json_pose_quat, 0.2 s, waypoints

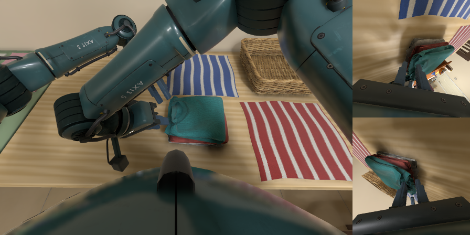R 363 43 72, 45 -54 -71, 3 81 -59, 22. L 462 39 70, -49 -50 -72, -2 -81 58, 22. Base. Head 0 52. Camera 104 0 428, 62 0 -79, 0 -100 0
{"right": {"position": [0.363, 0.043, 0.072], "rotation": [0.227, -0.059, 0.923, -0.305], "gripper": 0.022}, "left": {"position": [0.462, 0.039, 0.070], "rotation": [0.294, 0.922, -0.087, -0.236], "gripper": 0.022}, "base": [0.000, 0.000, 0.000], "head": [-0.001, 0.906]}

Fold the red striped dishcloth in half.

{"right": {"position": [0.364, 0.050, 0.076], "rotation": [0.228, -0.054, 0.929, -0.285]}, "left": {"position": [0.462, 0.048, 0.074], "rotation": [0.270, 0.930, -0.081, -0.238]}, "head": [0.001, 0.906]}
